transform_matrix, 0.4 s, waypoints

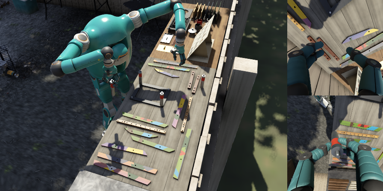R 383 -238 1037, 0 1 -100, 76 65 1, 13, tips 0 -15 144, 12 14 146, -12 16 146. L 419 338 951, -1 0 -100, -99 12 1, 54, tips 0 36 145, 12 -36 146, -12 -35 146. Base. Camera 1507 -887 2134, -57 46 -69, 65 76 -2
right matrix: -0.655 0.756 0.003 0.383 0.756 0.655 0.008 -0.238 0.004 0.007 -1.000 1.037; gripper: 0.013; thumb: 0.000 -0.015 0.144; index: 0.012 0.014 0.146; middle: -0.012 0.016 0.146
left matrix: -0.124 -0.992 -0.009 0.419 -0.992 0.125 -0.003 0.338 0.004 0.008 -1.000 0.951; gripper: 0.054; thumb: 0.000 0.036 0.145; index: 0.012 -0.036 0.146; middle: -0.012 -0.035 0.146
base: 0.000 0.000 0.000

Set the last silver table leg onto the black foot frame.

right matrix: -0.654 0.756 0.002 0.383 0.756 0.654 0.007 -0.238 0.004 0.007 -1.000 1.037; gripper: 0.000; thumb: 0.000 0.013 0.128; index: 0.012 -0.008 0.135; middle: -0.012 -0.010 0.132
left matrix: -0.125 -0.992 -0.008 0.419 -0.992 0.125 -0.003 0.337 0.004 0.007 -1.000 0.951; gripper: 0.055; middle: -0.012 -0.036 0.147
base: -0.006 0.031 -0.077
